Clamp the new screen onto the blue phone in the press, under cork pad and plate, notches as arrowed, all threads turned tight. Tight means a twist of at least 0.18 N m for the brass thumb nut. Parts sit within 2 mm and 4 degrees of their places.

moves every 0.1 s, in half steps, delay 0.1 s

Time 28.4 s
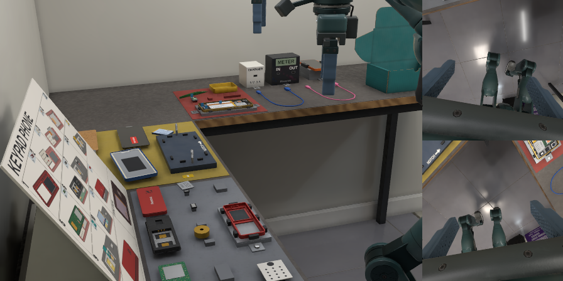C521 R531548572500600500519500598110e601510595 L553560467499600499518501598110e582517399

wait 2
R500502502500506500500
R504506507500514500500
R506512511500522498500
R510516516500530498500e504512522
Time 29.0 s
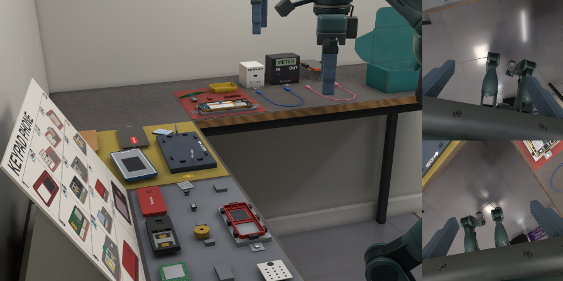C521 R532549573500600501525500597110e602510595 L553560467499600499518501598110e582517399

R512520518500538498500e506518527
R515522521500546498500e508518531
R517524523500552498500e510516531
R517526525500558498500e513518532
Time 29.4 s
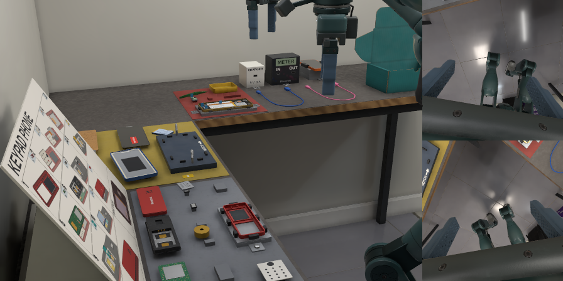C521 R534552577501600500548499588110e603513600 L553560467499600499518501598110e582517399

R520528527502562498500e515522534
R522528526502566498500e516524536
R522528528502568498500e518524537
R522528528502568500500e520524537
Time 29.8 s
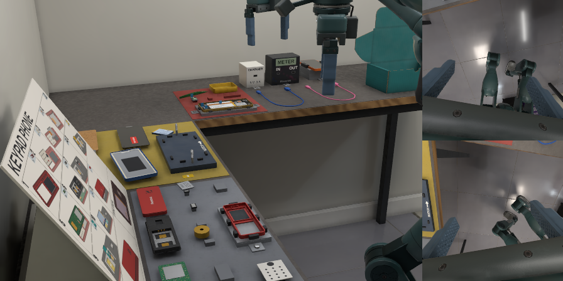C521 R538559583502600500584498554110e606517607 L553560467499600499518501598110e582518399

R523528524502566500500e521524534
R523526522500564500500e523524532
R521524522500562500500e520524529
R521520520502556502500e520522527
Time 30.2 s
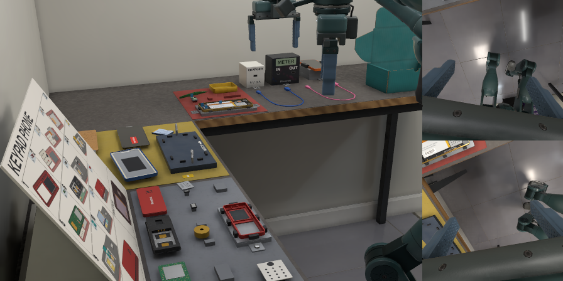C521 R543564588502600499600498510110e611522615 L553560467499600499518501598110e582517399

R518518517502550502500e519518523
R515516513500544502500e516516519
R513512512500534500500e513514514
R510508508500526500500e510510510
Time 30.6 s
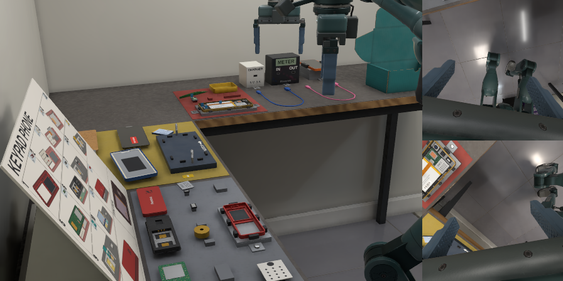C521 R546568591500600500597500475110e615526619 L553560467499600499518501598110e582517399

R507506505500518500500
hold
hold
hold
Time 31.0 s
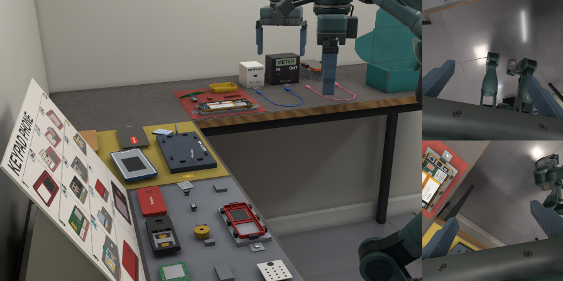C521 R548569592500600500594500465110e616527621 L553560467499600499518501598110e582517399

B502500503
B510500512
B521500526
B532501540
B541502551
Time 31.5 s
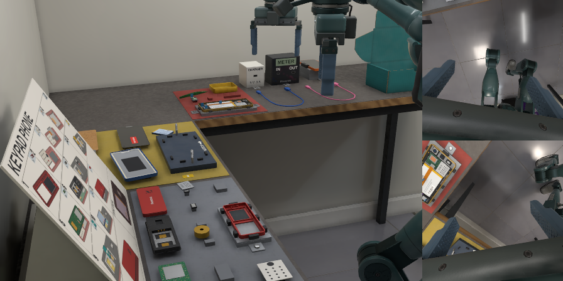C521 R541569589500600500595500469110e608527620 L551560465499600499514501599110e582517397

B550503561
B556503569
B561503576
B563504579
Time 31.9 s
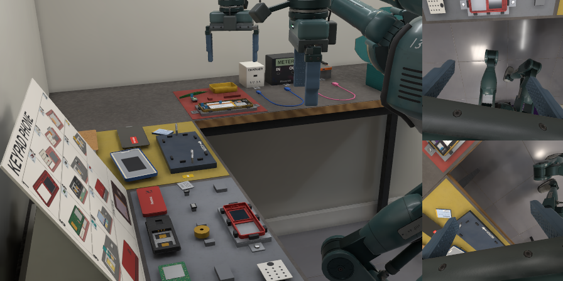C521 R513569574500600500598500482110e569527613 L540560452499600499500501600110e580517389

B562504579
B561504577
B556504571
B551503564
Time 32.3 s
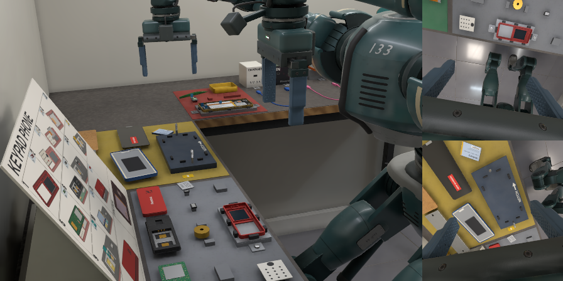C521 R469569538500600500600500508110e519527593 L527560427500600499475501597110e581517377

B543502554
B535501543
B525501531
B513501517
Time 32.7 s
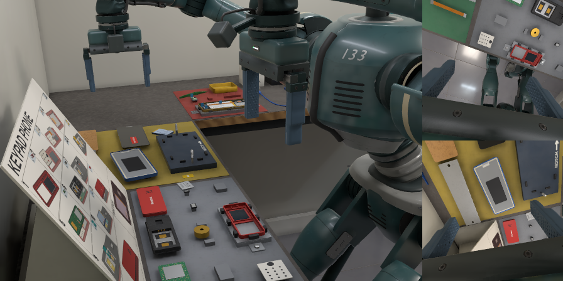C521 R446569510501600500597499524110e487527572 L521560410500600499459501591110e583517369

hold
hold
hold
hold
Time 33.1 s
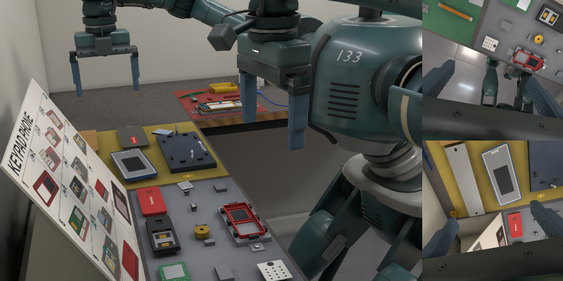C521 R443569504500600500596500527110e482527567 L521560406500600499457501590110e584517368

hold
hold
R500518512500496500500
R499538525500492500488
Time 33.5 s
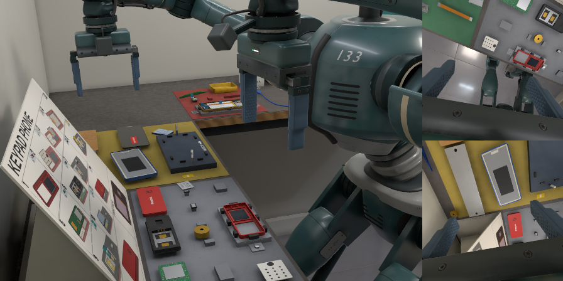C521 R443569504500600500596500527110e482527567 L521560406500600499457501590110e584517368

R496564542500488500500
R496582552500486500500
R498586549500486500500
R500580539500486500500
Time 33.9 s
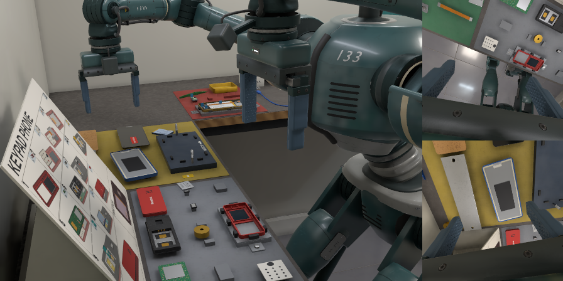C521 R442583513500600500594500535098e483534575 L521560406500600499457501590110e584517368

R499570527
R500562518500496500500e505518515
R500556510
R499554506
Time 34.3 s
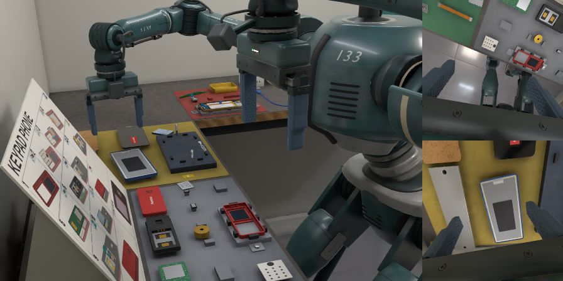C521 R442596518500600500591500540098e485540580 L521560406500600499457501590110e584517368

R501546504
R500534502
R500518500
R500508500
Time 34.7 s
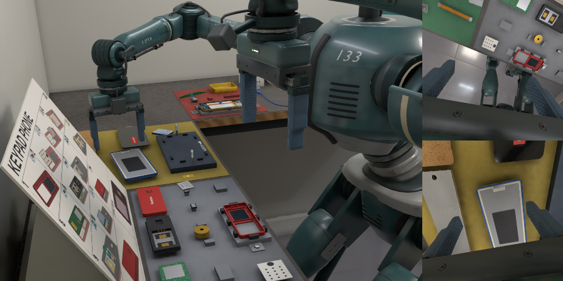C521 R442606519500600500591500541098e484543581 L521560406500600499457501590110e584517368

hold
hold
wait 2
R512498487
R523500475500502500500
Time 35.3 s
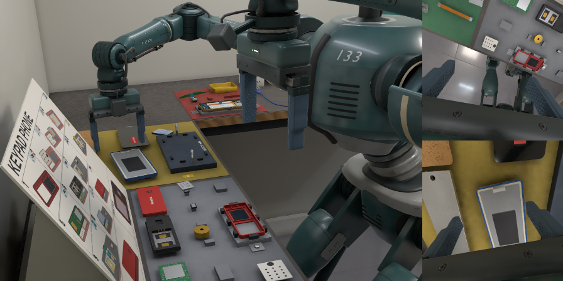C521 R442607519500600500591500541098e484544581 L521560406500600499457501590110e584517368

R535500462
R539504459498504500500
R528508470
R517514482
